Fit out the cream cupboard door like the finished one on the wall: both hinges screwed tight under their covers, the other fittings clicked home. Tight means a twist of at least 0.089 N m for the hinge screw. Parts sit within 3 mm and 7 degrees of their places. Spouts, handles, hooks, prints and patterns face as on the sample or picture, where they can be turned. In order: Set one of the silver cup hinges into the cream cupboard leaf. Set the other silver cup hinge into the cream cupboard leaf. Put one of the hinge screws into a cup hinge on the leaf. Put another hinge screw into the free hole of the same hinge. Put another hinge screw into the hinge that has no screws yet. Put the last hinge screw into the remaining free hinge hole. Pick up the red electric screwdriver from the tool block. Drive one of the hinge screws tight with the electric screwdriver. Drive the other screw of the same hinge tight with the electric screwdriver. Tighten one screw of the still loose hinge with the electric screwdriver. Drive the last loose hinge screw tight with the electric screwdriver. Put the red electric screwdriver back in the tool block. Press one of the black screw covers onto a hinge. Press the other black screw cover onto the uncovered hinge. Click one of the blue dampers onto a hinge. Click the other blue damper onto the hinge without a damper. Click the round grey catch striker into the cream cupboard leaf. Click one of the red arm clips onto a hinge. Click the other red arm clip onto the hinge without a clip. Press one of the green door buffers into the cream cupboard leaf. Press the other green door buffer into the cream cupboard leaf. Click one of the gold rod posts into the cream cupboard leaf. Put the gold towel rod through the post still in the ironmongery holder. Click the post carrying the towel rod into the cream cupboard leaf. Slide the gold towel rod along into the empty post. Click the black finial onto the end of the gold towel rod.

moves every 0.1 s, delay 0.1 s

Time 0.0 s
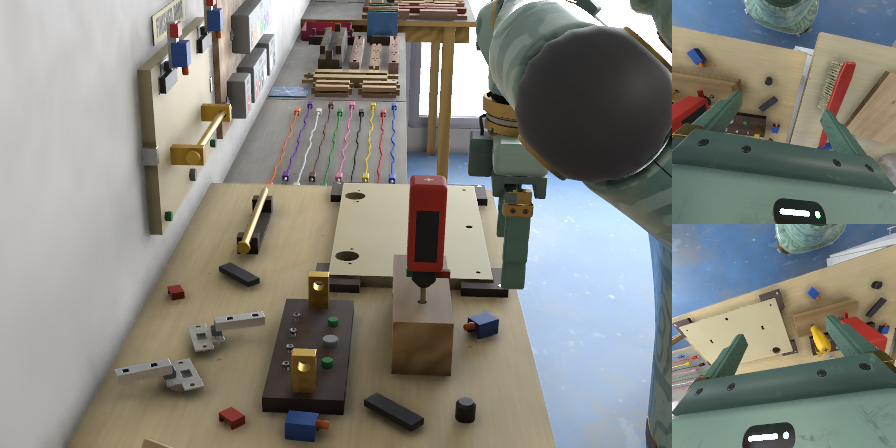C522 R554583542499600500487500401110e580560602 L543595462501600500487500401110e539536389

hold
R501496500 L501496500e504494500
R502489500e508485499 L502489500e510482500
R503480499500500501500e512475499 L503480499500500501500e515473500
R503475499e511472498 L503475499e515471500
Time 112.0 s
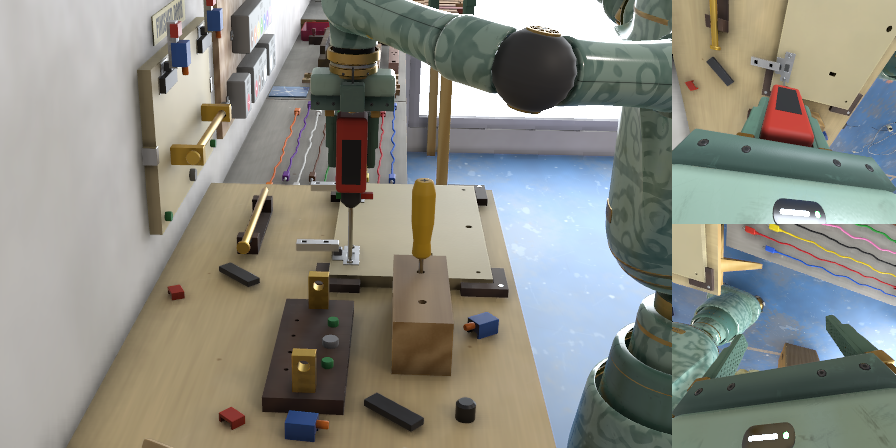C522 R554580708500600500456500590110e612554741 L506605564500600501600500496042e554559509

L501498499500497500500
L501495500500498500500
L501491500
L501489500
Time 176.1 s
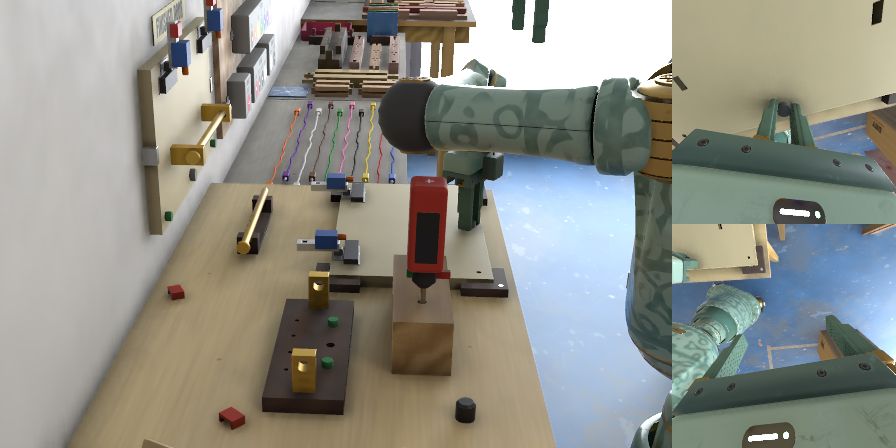C522 R582580662500600500489500599110e648554674 L554642598501600500556500583019e524579531

hold
hold
L500499500
L500496500
L500489500
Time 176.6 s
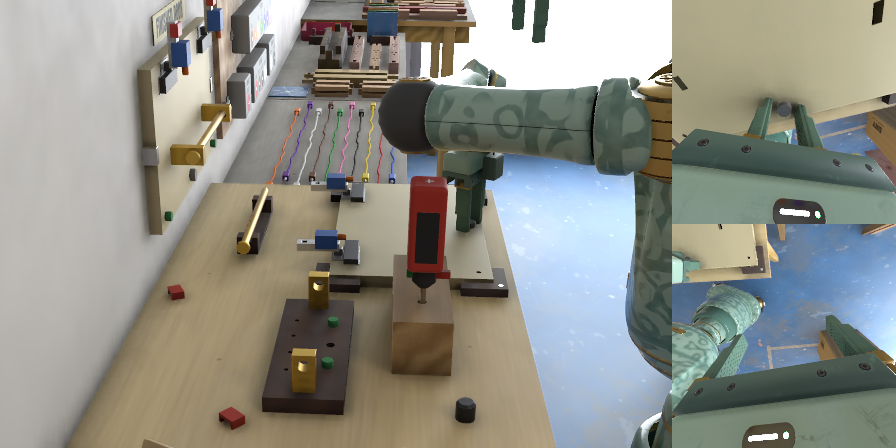C522 R582580662500600500489500599110e648554674 L554642598501600499556500583033e524578531

L500483499500499500500
L496479495500498500500
L489476489500496500500
L478478479500493500500
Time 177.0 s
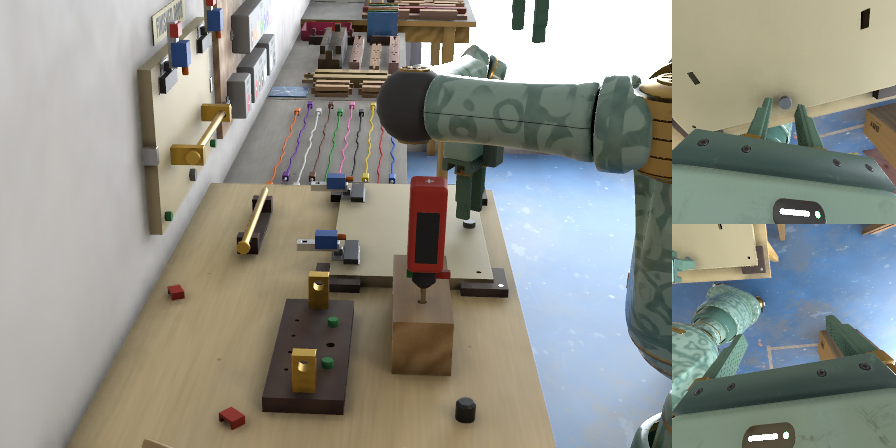C522 R582580662500600500489500599110e648554674 L553635597501600500555500584033e523574530

L467481469500489500500
L458484460499486500500
L454485455499484500503
L454488452500483500500
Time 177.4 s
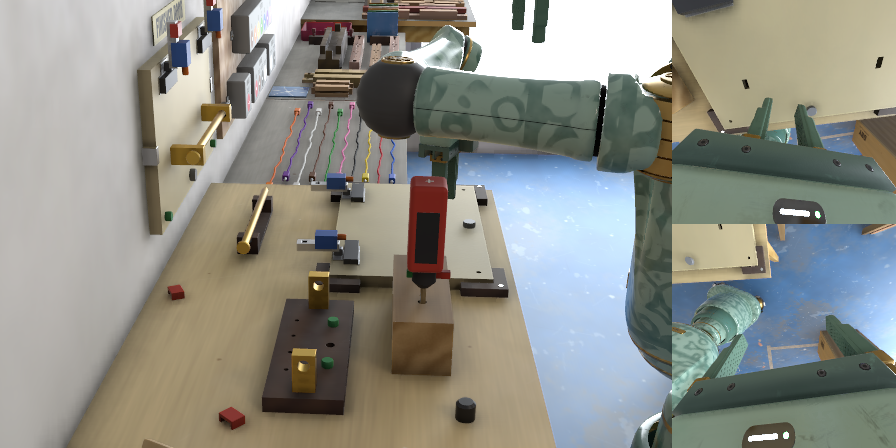C522 R582580662500600500489500599110e648554674 L542628587500600500544500590033e517569515

L456491450500483500500
L459494447499483500500
L461497444499483500500
L463499442499483500500
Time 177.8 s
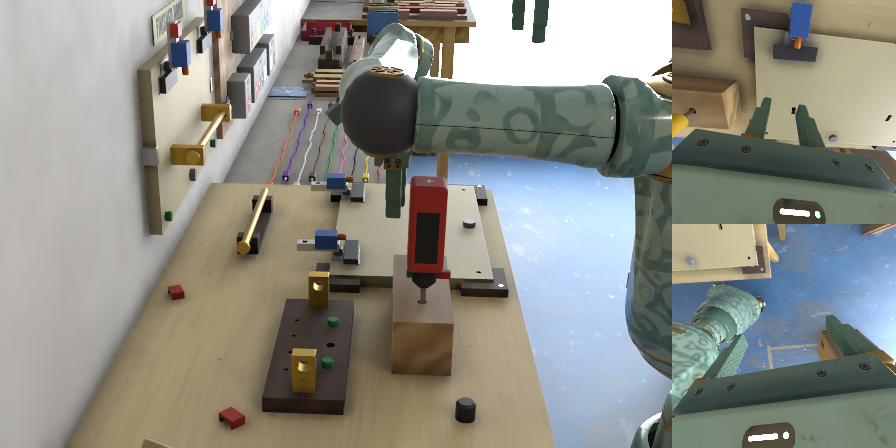C522 R582580662500600500489500599110e648554674 L522623566501600500520500598036e513567490

L463500442499482500500
L463500442499482500500
L463500442499482500503
L464500441499483500500
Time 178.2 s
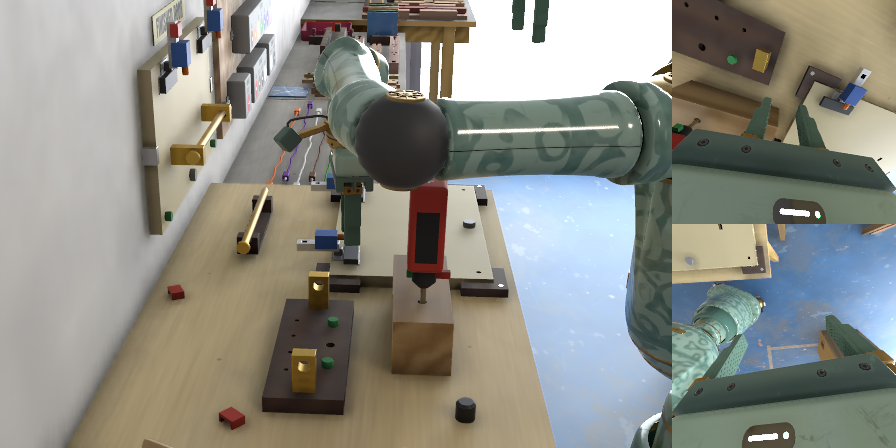C522 R582580662500600500489500599110e648554674 L504622538501600500490500599036e517567466

L464501441499483501500
L466503441500483501500
L469506440500483500500
L473510438499483500500
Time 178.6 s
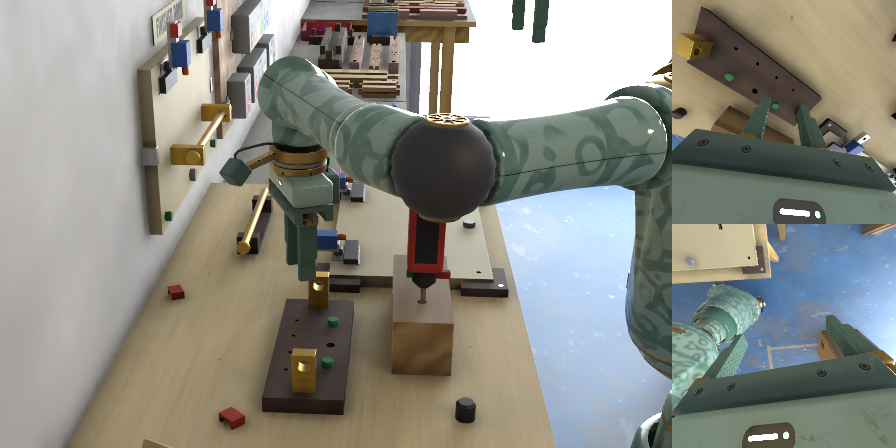C522 R582580662500600500489500599110e648554674 L488623512501600501464499593039e525568449

L477514437499483500500
L479516439499484501500
L481517442499485501500
L485516453499488500500
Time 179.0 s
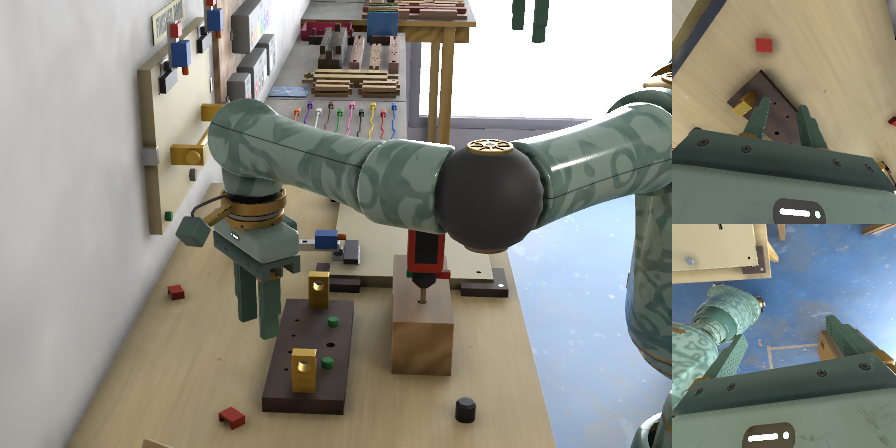C522 R582580662500600500489500599110e648554674 L478628486501600501442500581039e533570438

L490514467499492500500
L495509483499495501500
L498505493
hold
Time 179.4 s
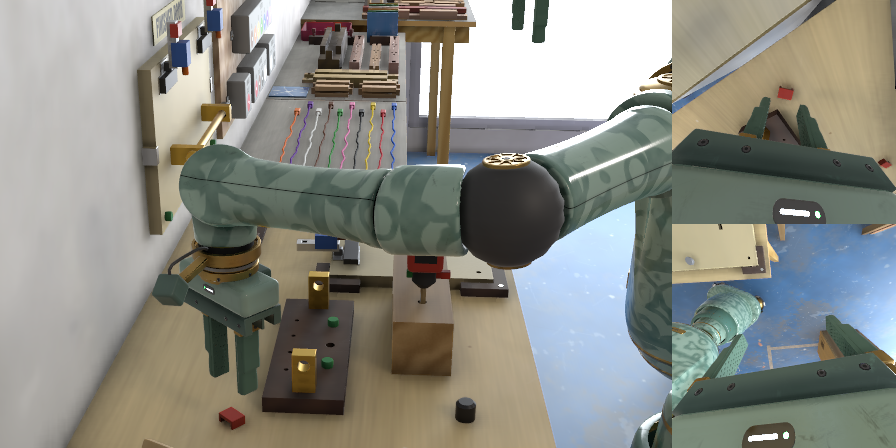C522 R582580662500600500489500599110e648554674 L473634471501600501431500573039e536572435

L500500500500500500500
hold
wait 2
L500503500
L500507501
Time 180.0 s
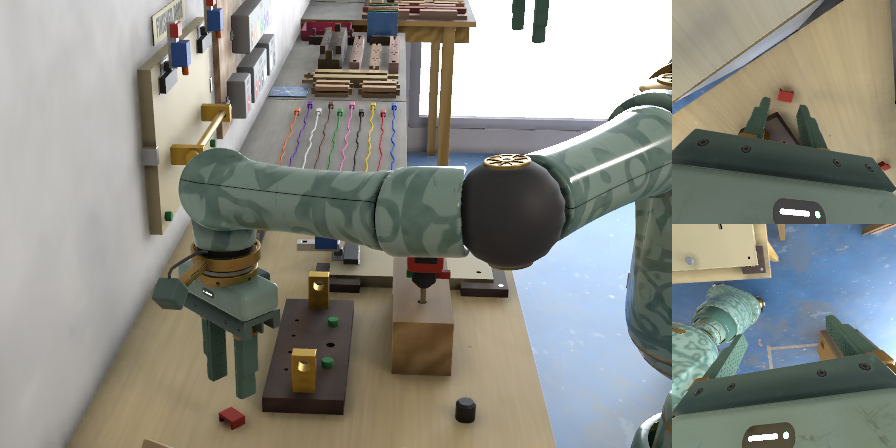C522 R582580662500600500489500599110e648554674 L473635470501600501431500572039e536572435

L499514501
L499519501
L500520501
L500516501
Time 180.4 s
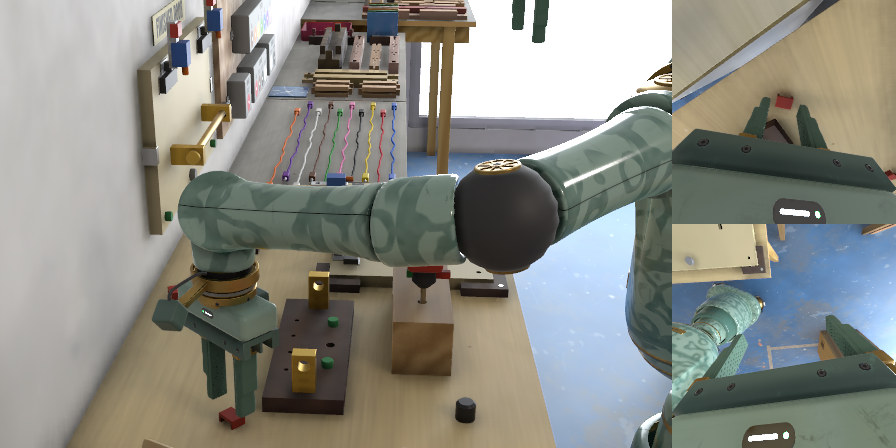C522 R582580662500600500489500599110e648554674 L472642471501600501431500572039e535573436

L500510500
L500505500500500500480
L500502500
hold
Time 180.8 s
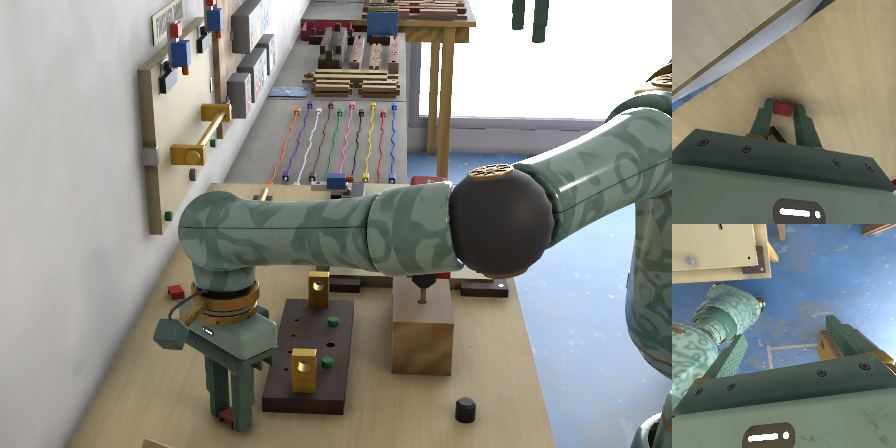C522 R582580662500600500489500599110e648554674 L472646471501600501431500572023e534575437

hold
hold
L501501499500500500494
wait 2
R499502498500500500497 L500499499
R496506495500501500484 L500497499
R491515489500502500500 L500490500
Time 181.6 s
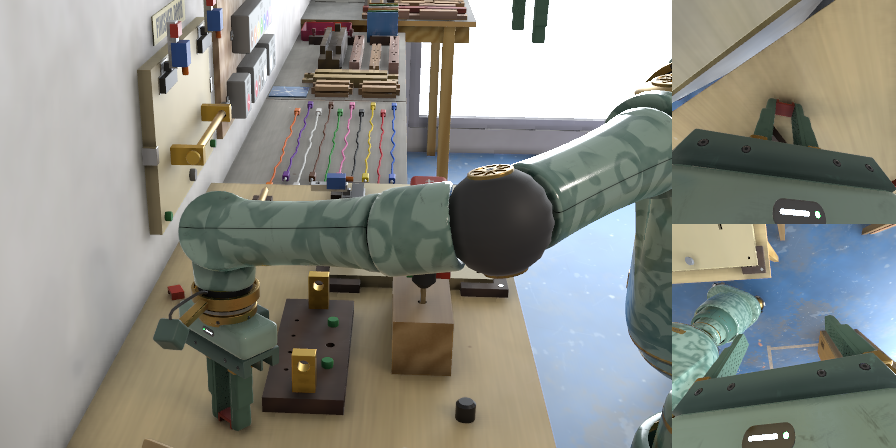C522 R582581662500600500489500599107e648554674 L472646471501600501431500572023e534575437

R485526482500502500478 L501484501
R480536476500503500500 L501480505500501500500
R475542472500504500479 L502479511500502500500
R473544470500505500500 L505482525500506500500
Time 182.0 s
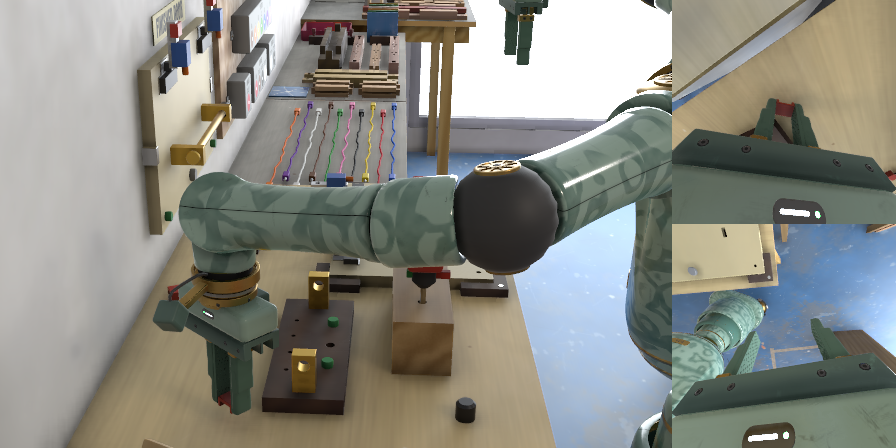C522 R575592655500600500493500600072e641560675 L472640472501600501431500573023e535573436

R473545469500505501479 L507486540500509500500
R474546469500504501500 L509491552500512500500e484496518
R474546469500504501480 L511493559500514500500e481495524
R473545470500505501500 L512494562500514499500e480497528
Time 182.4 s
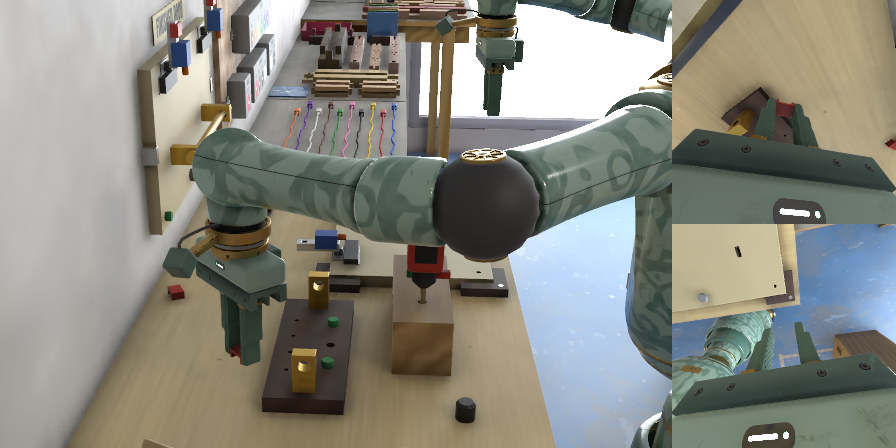C522 R565609643500600500499500600030e627571673 L474634484500600500439500579023e531572441

R475543472500504501490 L512495562501514499500e479498533
R481537477500503500500 L512495563501515500500
R486528485500502501500 L512494563501514500500
R493517492500501501500 L512494562501514500500
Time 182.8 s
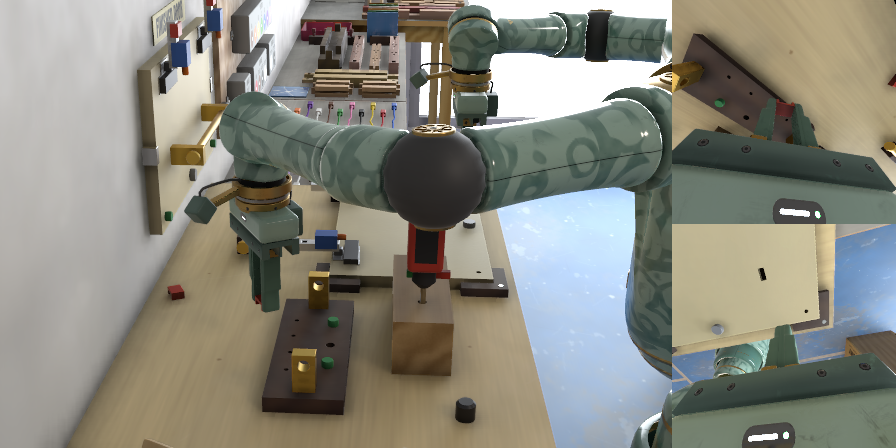C522 R553630629501600500506500600000e615582667 L480631515501600500461500592023e521571455

R498508497 L512494562501515500500
L512494562500515500500
L512495562500514500500
L511496560501513500500
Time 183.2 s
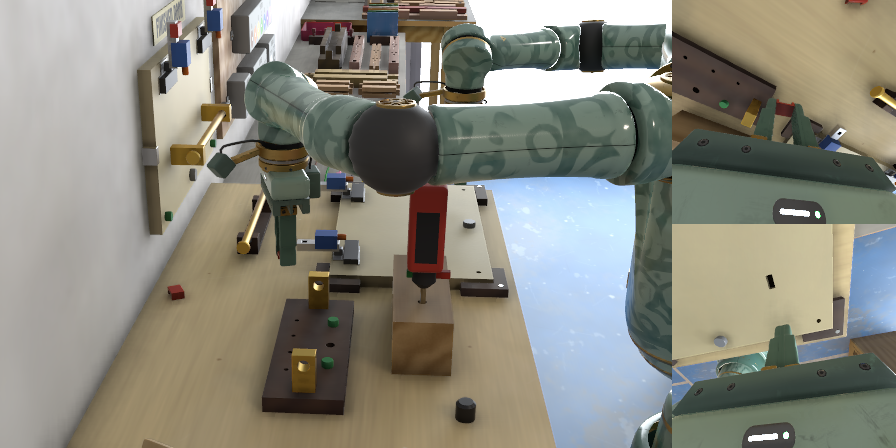C522 R552635626500600500507500600000e613585666 L484629539501600500479500598023e514570476

R500499500 L510497556501513501500
L508499544501510501500
L506502531501507501500
L503503516501504500500
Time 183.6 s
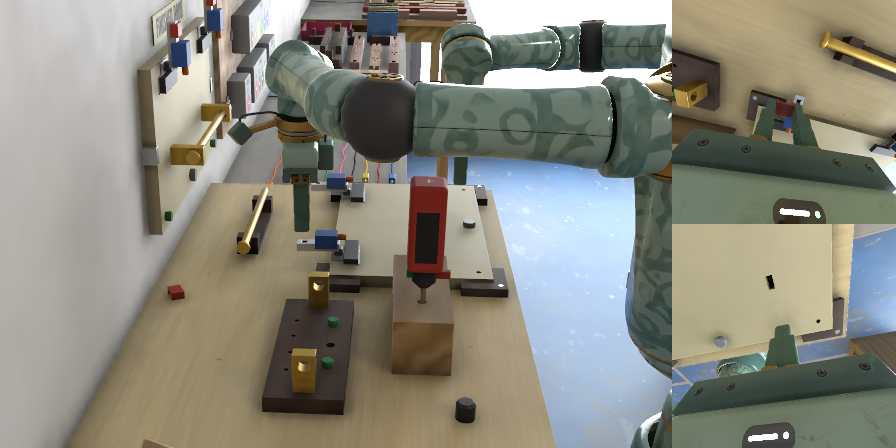C522 R551635626500600500507500600000e613585666 L490628566501600500501500600023e513569498

L501502505
L500501500
hold
hold
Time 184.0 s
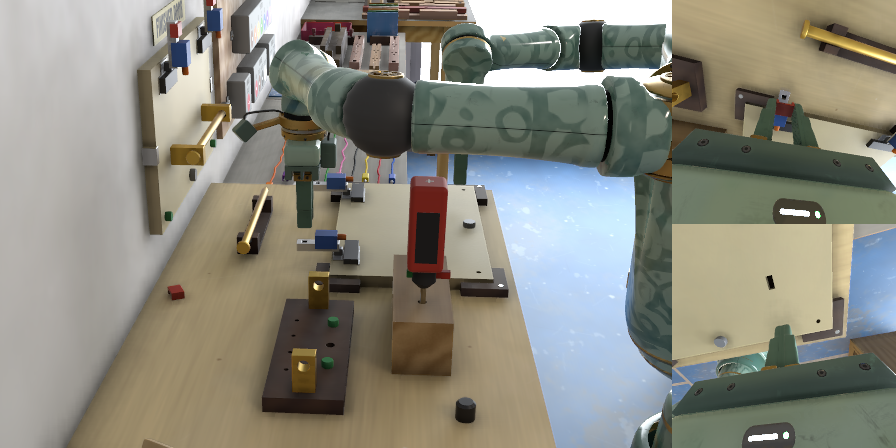C522 R551635626500600500507500600000e613585666 L490629571501600500504500600023e514570502

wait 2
R500502500 L500502500
R500506500 L500506500
R501512500 L500512500
R501516500 L499516500
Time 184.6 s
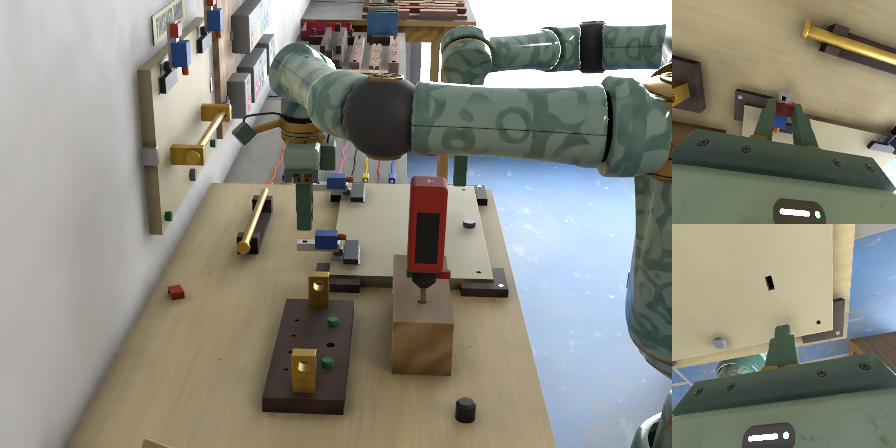C522 R551637627500600500507500600000e613586665 L490631571502600500504500600023e514571502

R500515500 L500515499
R500510499 L500512499500500501500
R501506499 L500509500
R501503500 L501508500
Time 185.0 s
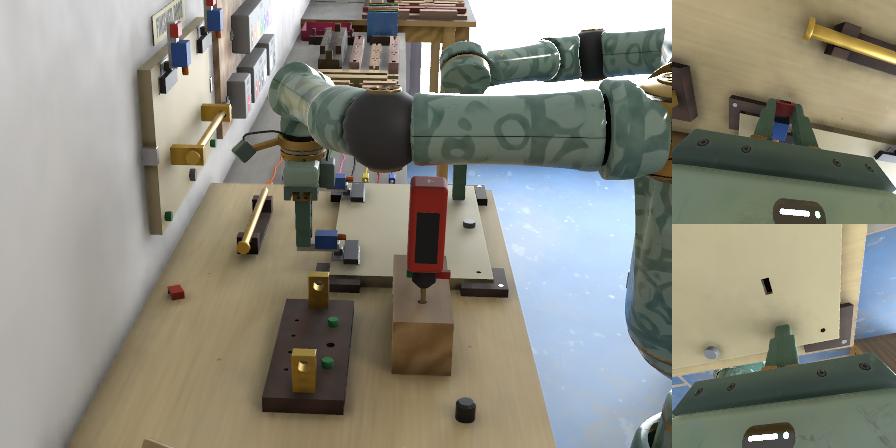C522 R551643627500600500507500600000e613589665 L490637571501600500504500600023e514574502

L500508500
L500509500
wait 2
L500507499
L500505499
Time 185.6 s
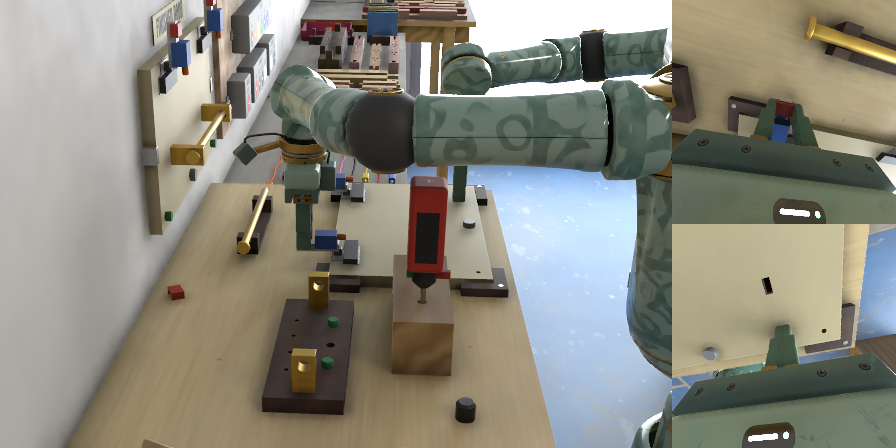C522 R551643626499600500507500600000e613589665 L490638571501600500504500600023e514575503

L500502500
L500500500500500500513
hold
hold
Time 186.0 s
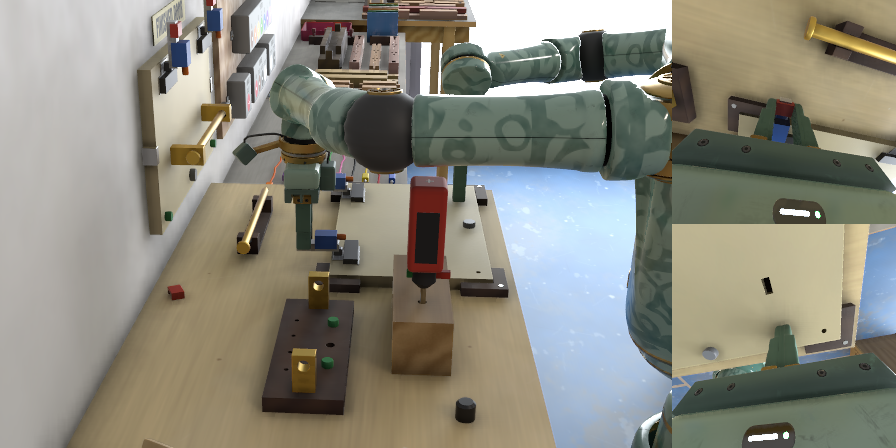C522 R551643626500600500507500600000e613589665 L490638571501600500504500600023e514575503

hold
hold
R501501500 L501498500
R501499500 L501496500
R501494500 L500490500
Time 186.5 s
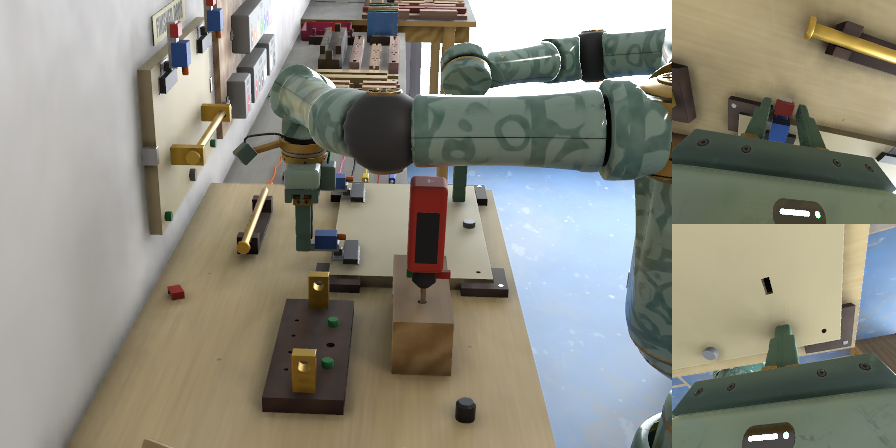C522 R551643626500600500507500600000e613589665 L490637571501600500504500600036e514575502

R501488500 L500484500
R502481502 L499480498500498500500
R505475505 L496480497502494500500
R511468511e510485508 L489485493505484501500
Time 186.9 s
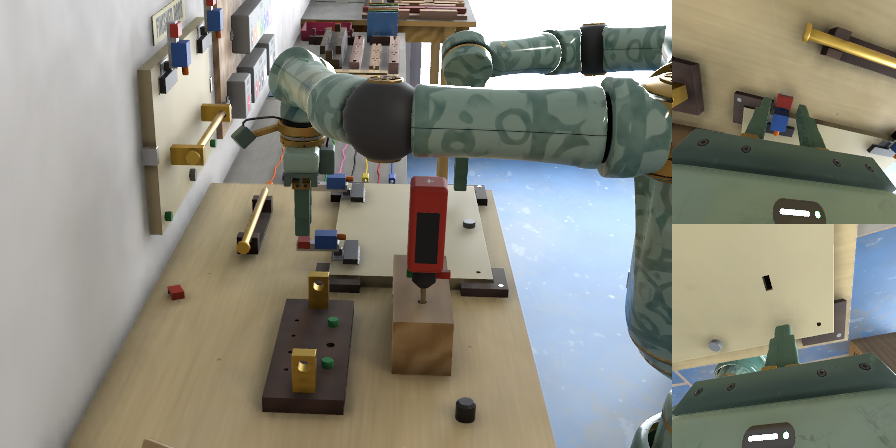C522 R552637627500600500507500600000e614586666 L489630570501600501502499600036e514571502

R516461517 L481492488507474502497
R521456522 L475498484510466502500
R525452526 L471501483513461501500
R527450528 L470504481514459499500
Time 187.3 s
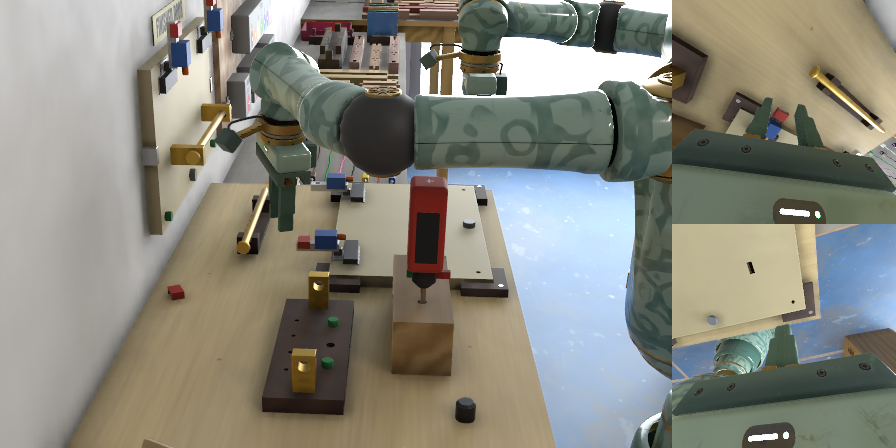C522 R559619636499600500507500600000e621578670 L480628565496599513460487591033e513572493

R527450528 L469504481515458497497
R526450528 L469503481516458495500
R526450529 L469503481517459493500
R526453528 L469503481518460492500
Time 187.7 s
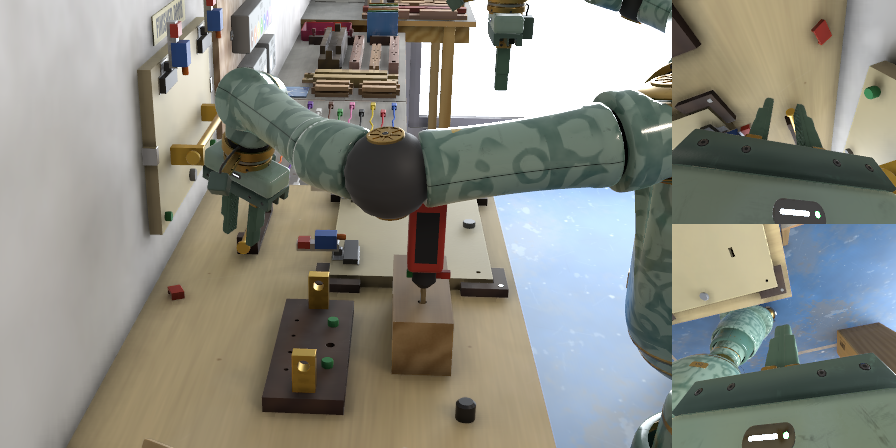C522 R571597648499600500507500600000e634565674 L466629557488595530414475544030e514580482

R524458525500500500500 L469503481519461490497
R519468520 L470503481519462489500
R513480514 L472504482518466488500
R507491508 L477506486515474490500
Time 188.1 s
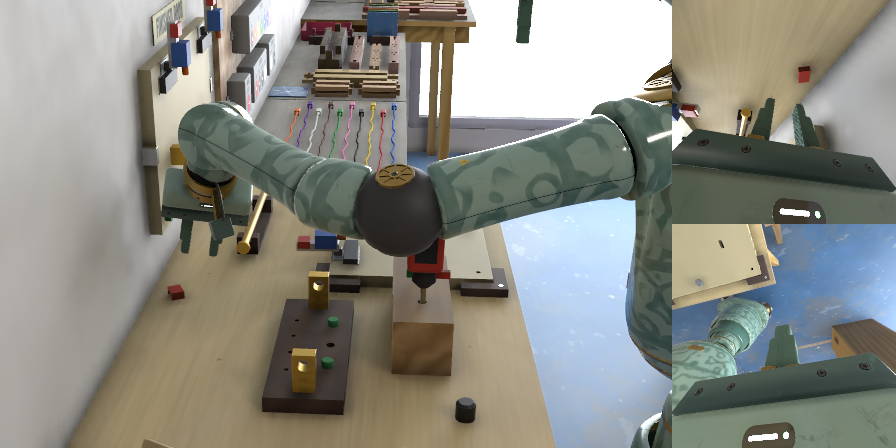C522 R580581658499600500507500600000e645555674 L453631549480586546402487483027e516587474

R503498504 L485507491511482493500
L493505495506490496500
R501500500 L498502498
L500501500500499500500
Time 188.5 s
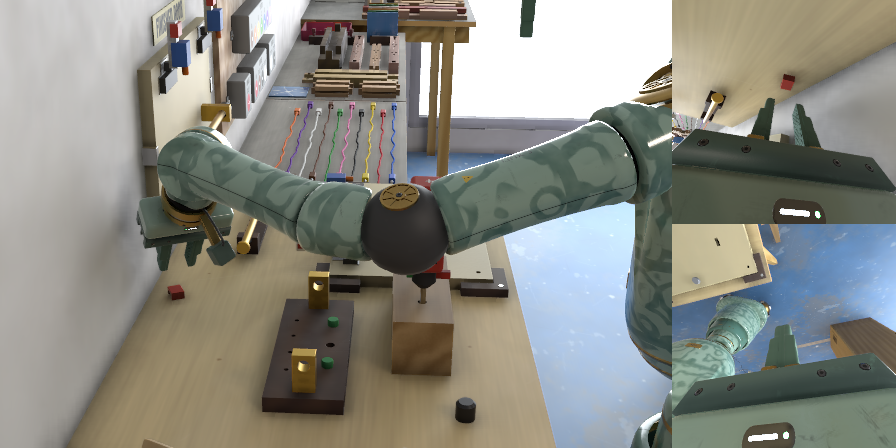C522 R581580660499600500507500600000e647554674 L447633545477582553409501459027e518591473

hold
hold
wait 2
L500502500500501500500
L500506499500502500500
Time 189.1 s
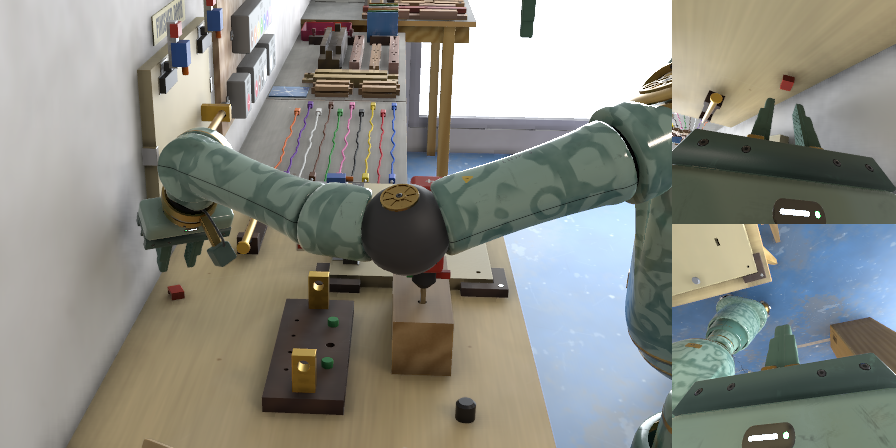C522 R581580660499600500507500600000e647554674 L447634545477582553409501459027e518592473

L501513499500502500500
L501519499500502500500
L500519499
L500517500500501500500
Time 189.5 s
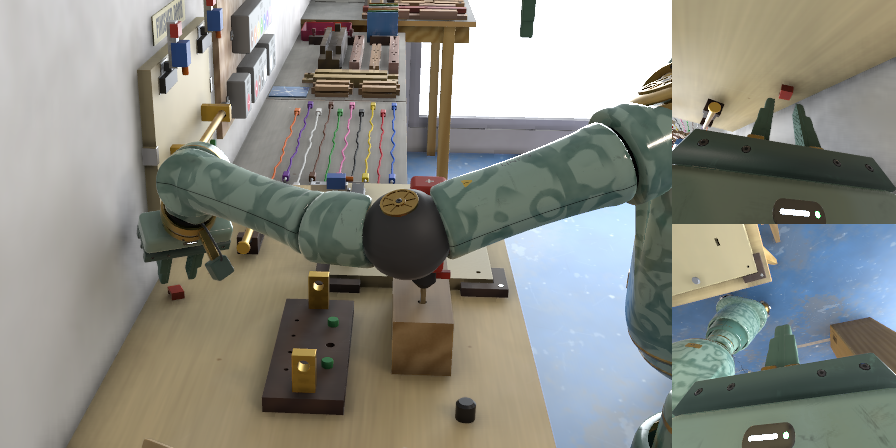C522 R581580660499600500507500600000e647554674 L447639545478582553408501461027e518594474

L500510500
L501505499500500500488
L501502499
hold
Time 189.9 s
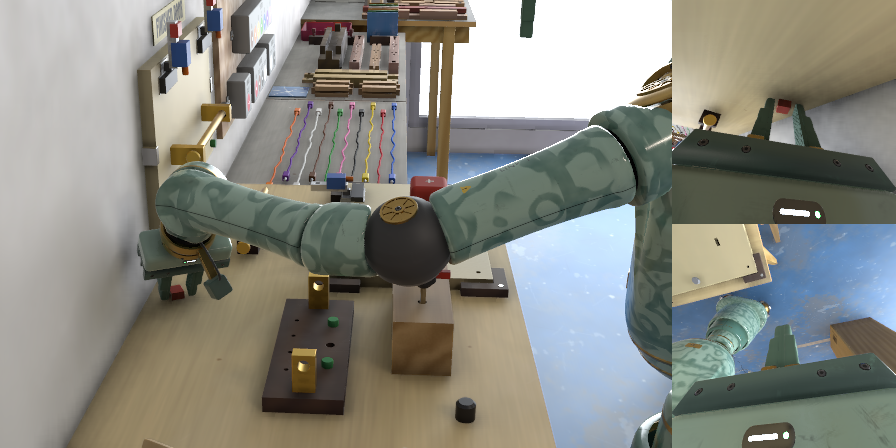C522 R581580660499600500507500600000e647554674 L447644545479582554407501462027e519596475

L500500500
hold
L500500500500500500496
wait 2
L500499500
L501498500
L506496499
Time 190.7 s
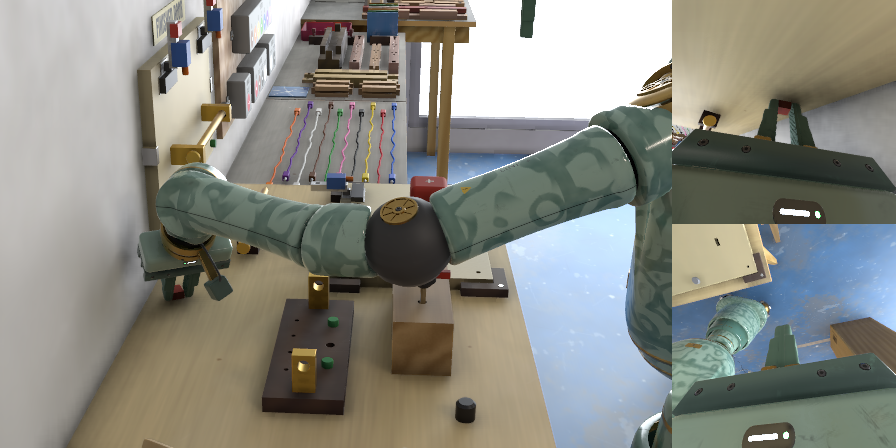C522 R581580660500600500507500600000e647554674 L447644545479582554407501462017e519596475

L512495498500499500500
L519497498500498500500
L523499497500498500500
L518502497
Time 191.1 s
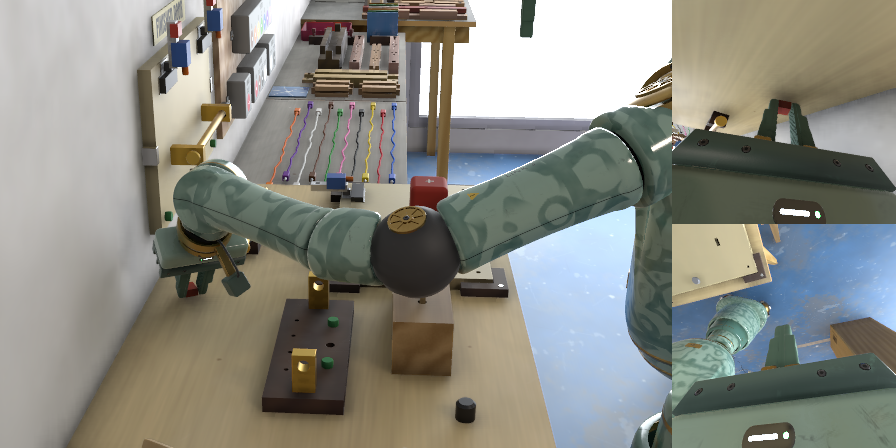C522 R581580660499600500507500600000e647554674 L453643544478582553408501460017e520596470

L510503498501499500500
L504503500
L501502500500500500510
L501500500500500500509
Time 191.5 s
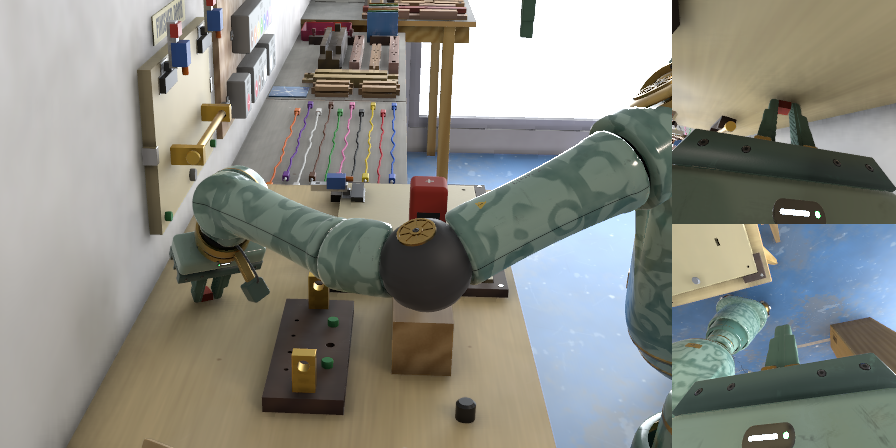C522 R581580660499600500507500600000e647554674 L456644544477581553409501459017e523598465

hold
L500500500
hold
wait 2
L500498500
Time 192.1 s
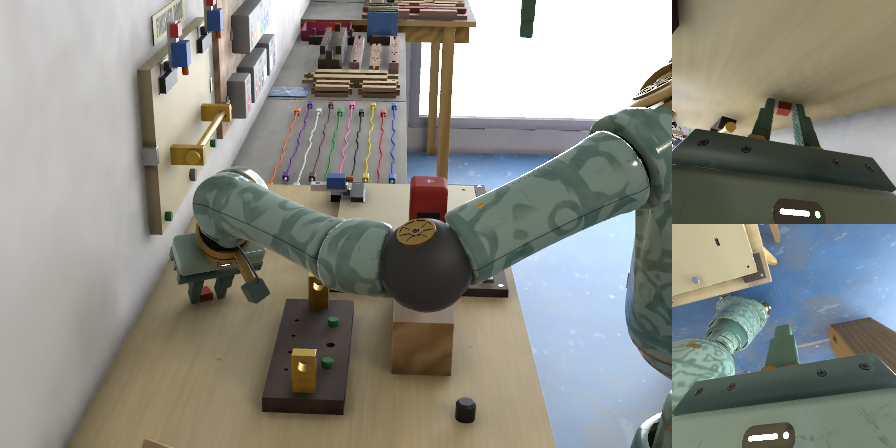C522 R581580660499600500507500600000e647554674 L457645544477581553409501459026e523598465

L500495500
L501490499
L501485499
L500478500
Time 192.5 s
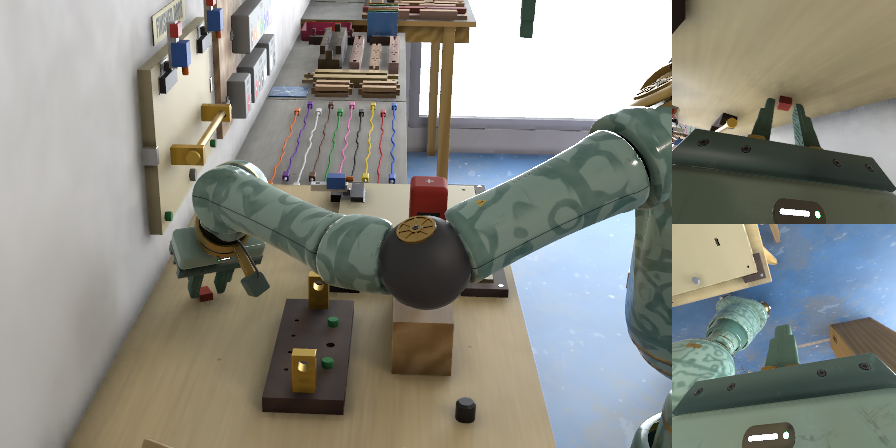C522 R581580660500600500507500600000e647554674 L457643544477582553409501459026e522597464

L500471500
L501462500
L500456500
L500457500
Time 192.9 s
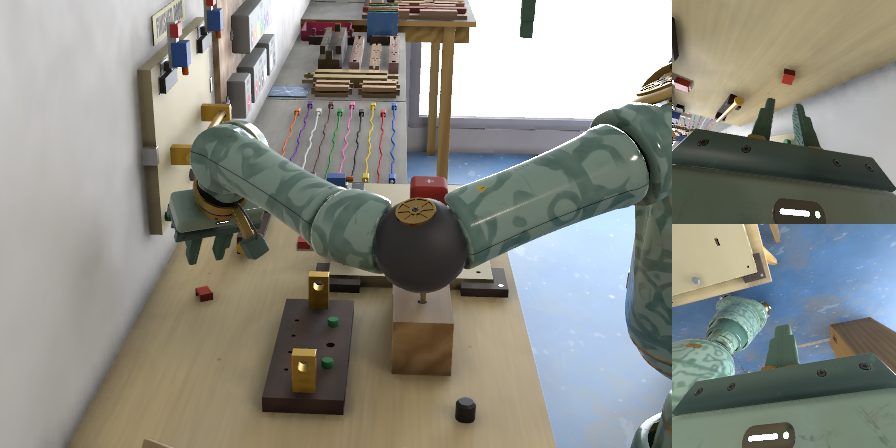C522 R581580660500600500507500600000e647554674 L457628544477581553409501459026e521592463

L501462500
L501475500
L500487500
L500495500
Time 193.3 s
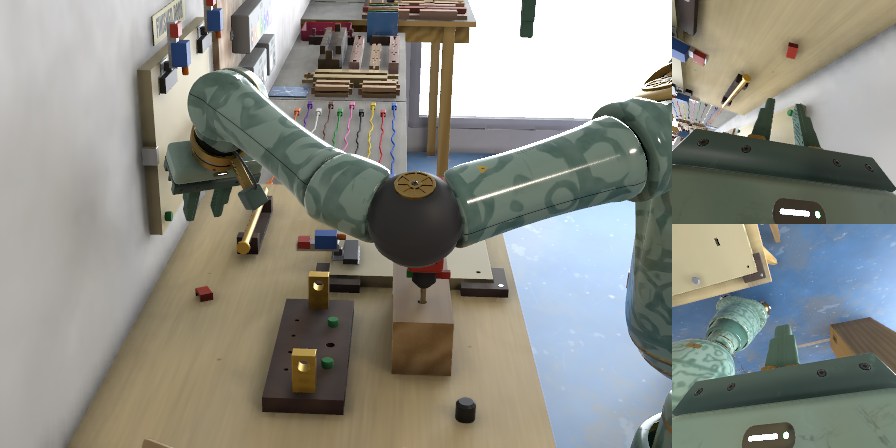C522 R581580660499600500507500600000e647554674 L457614544477582553409501459026e519585463

hold
hold
B500500503
B500499512
B500498525
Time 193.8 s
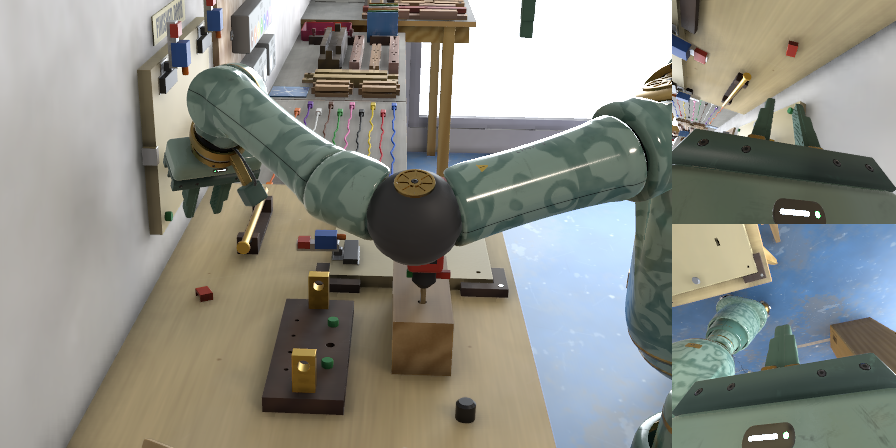C522 R581580660499600500507500600000e646554674 L457613543477582553409501459026e519585463

B500497538
B501496549
B501495559
B501495566
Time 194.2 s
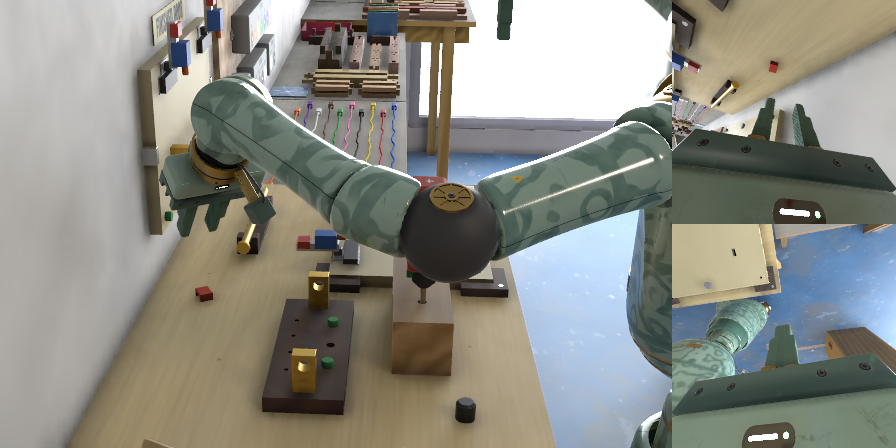C522 R568580654499600500496500600000e632554675 L457613525471582550414501449026e528585452

B500494571
B500494574
B501494574
B501494572
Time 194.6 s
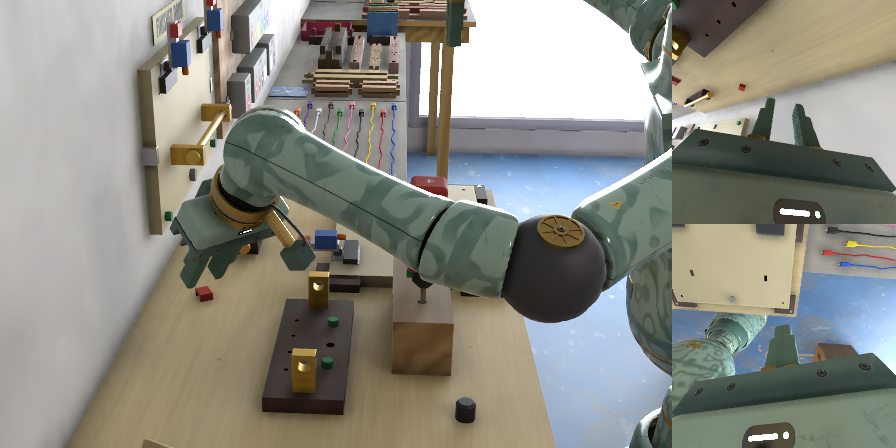C522 R545580639500600500475500597000e603554673 L464613489461582543427501432026e549585433

B501495567
B501495561
B500496552
B500497542
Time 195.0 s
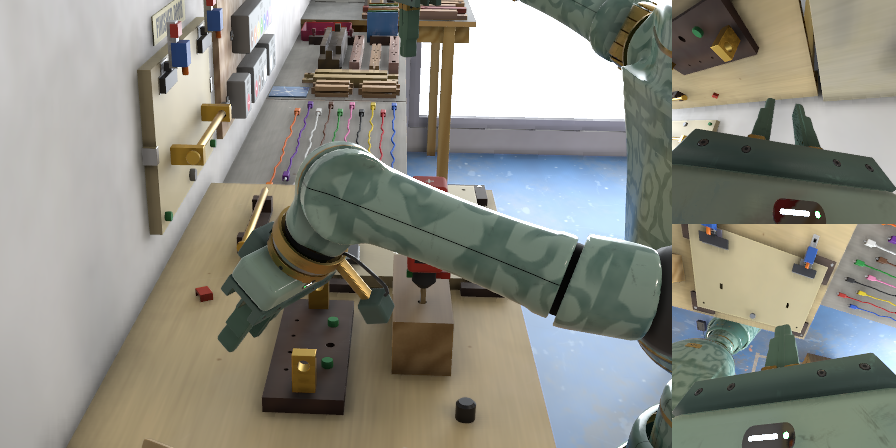C522 R526580619500600500455500589000e575554665 L478613456453581534442501418026e573585419

B500498529
B500499516
hold
hold
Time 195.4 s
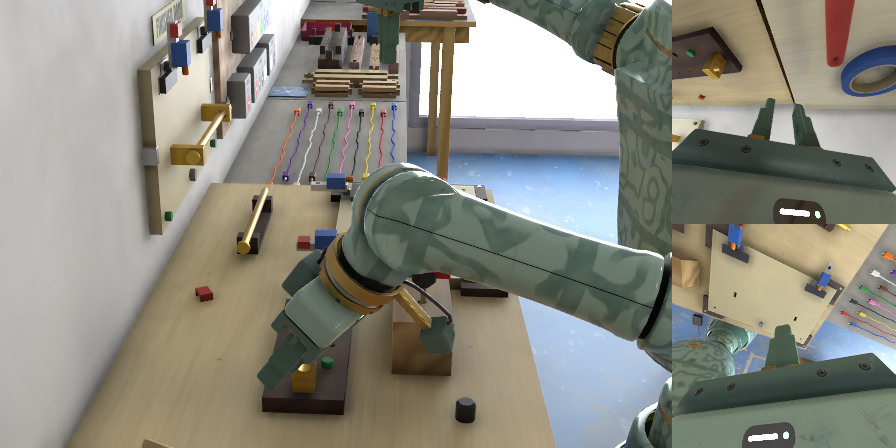C522 R519580609500600500447500585000e564554659 L487614442450581529450501413026e585585414

hold
hold
hold
R499501498500502500500 L503498500499501500500
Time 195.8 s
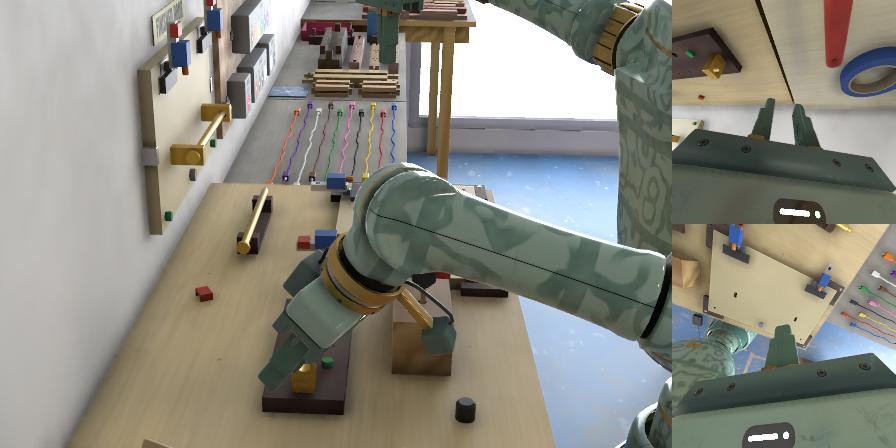C522 R519580609500600500447500585000e564554659 L487614442450582529450501413026e585585414

R496503496500507501510 L507495500497502499500
R489508489499516502507 L518489500494506497500
R482514482498526503500 L529482501490511495500
R475520476497536503500 L539475501487515493500
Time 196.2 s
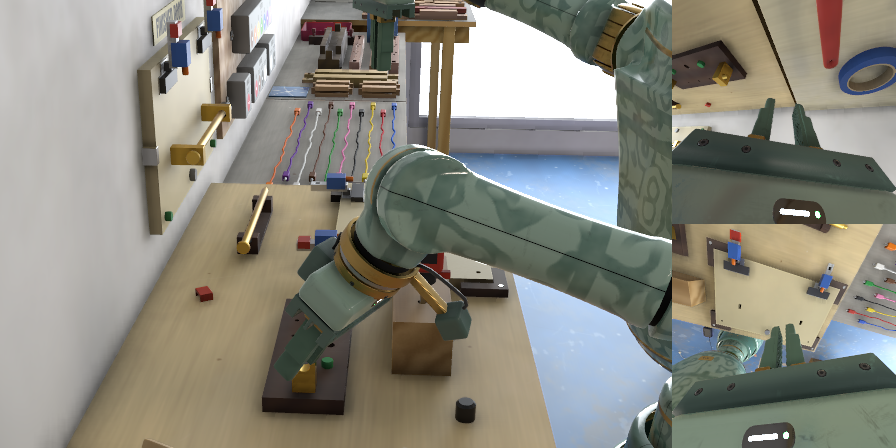C522 R515583605498600499463500593004e561555658 L492610442454585527445496417026e586582412

R471523471496543504508 L546470501485518492500
R469525469494546504500 L549468502485519490500
R468525468493547504504 L550468501486520489500
R467525468493547504500 L551467501487521488500
